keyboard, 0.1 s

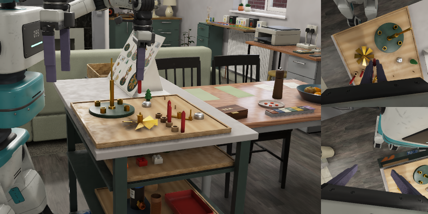R -268 234 1068, 0 100 0, 4 0 100, 128. L -66 320 1423, -4 100 -1, -19 0 98, 12. Camera 1357, 1 29 96, 100 -3 0

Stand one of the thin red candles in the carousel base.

L> a23 r4 w5 q1 x12
